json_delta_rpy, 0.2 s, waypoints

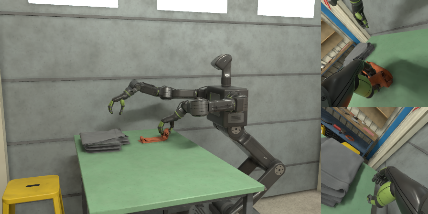R 727 -188 978, 17 2 -98, 98 3 17, 40, tips 15 19 125, 21 74 126, 4 74 125, -13 75 122, -28 76 109. L 433 -7 863, 17 -6 -98, -94 30 -18, 21, tips 15 -31 124, 21 -65 126, 4 -67 125, -12 -62 122, -27 -63 109. Base. Camera 903 1821 1329, -23 -96 -16, -97 23 0

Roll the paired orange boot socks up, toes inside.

{"right": {"position": {"x": -0.1, "y": 0.2, "z": 0.5}, "thumb": {"thumb_x": 0.1, "thumb_y": -0.3, "thumb_z": 0.0}, "index": {"index_x": 0.0, "index_y": 0.1, "index_z": 0.0}, "middle": {"middle_x": 0.0, "middle_y": 0.1, "middle_z": 0.0}, "ring": {"ring_x": 0.0, "ring_y": 0.1, "ring_z": 0.0}, "little": {"little_x": 0.1, "little_y": 0.2, "little_z": 0.0}}, "left": {"position": {"x": 7.7, "y": 0.7, "z": 2.2}, "rotation": {"roll": 1.3, "pitch": 3.3, "yaw": 6.0}, "grip": 0.21, "thumb": {"thumb_x": 0.2, "thumb_y": -0.9, "thumb_z": -0.1}, "index": {"index_x": 0.0, "index_y": 0.7, "index_z": -0.5}, "middle": {"middle_x": 0.0, "middle_y": 0.2, "middle_z": -0.1}, "ring": {"ring_x": 0.0, "ring_y": 0.3, "ring_z": -0.1}, "little": {"little_x": 0.1, "little_y": 0.0, "little_z": 0.0}}}
